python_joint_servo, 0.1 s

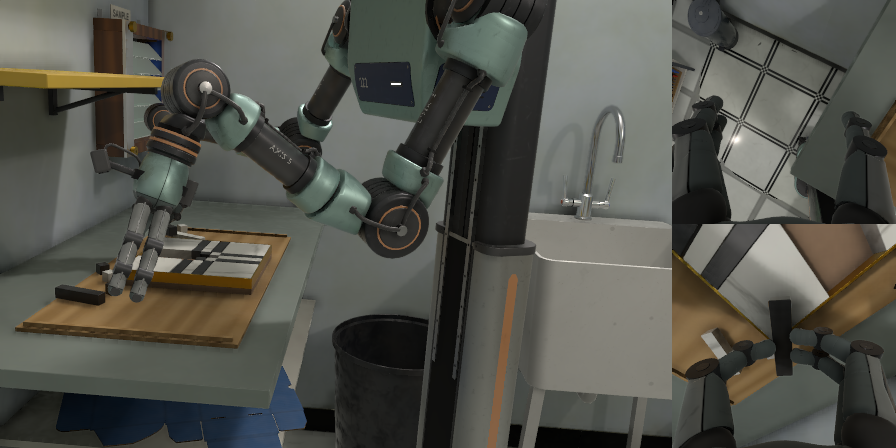R joints 8 34 96 35 -102 -25, 452 -419 77, 0 0 -100, 88 47 0, 14, tips 0 -17 130, 12 14 131, -12 14 131. L joints 16 -7 110 -17 -104 83, 546 243 175, 36 16 -92, 3 -99 -16, 126, tips 0 75 145, 12 -74 147, -12 -74 147. Torso joints 797. Base. Camera 562 973 410, -35 -91 -22, -94 34 6
right.servo_j([0.134, 0.600, 1.672, 0.606, -1.784, -0.438])
right.gripper.move(0.014)
right.move_thumb(0.000, -0.017, 0.130)
right.move_index(0.012, 0.014, 0.131)
right.move_middle(-0.012, 0.014, 0.131)
left.servo_j([0.283, -0.129, 1.922, -0.296, -1.820, 1.454])
left.gripper.move(0.126)
left.move_thumb(0.000, 0.075, 0.145)
left.move_index(0.012, -0.074, 0.147)
left.move_middle(-0.012, -0.074, 0.147)
torso.move(0.797)
base.move(0.000, 0.000, 0.000)

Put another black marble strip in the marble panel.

right.servo_j([0.128, 0.507, 1.736, 0.519, -1.839, -0.581])
right.gripper.move(0.000)
right.move_thumb(0.000, -0.006, 0.123)
right.move_index(0.012, 0.006, 0.127)
right.move_middle(-0.012, 0.005, 0.127)
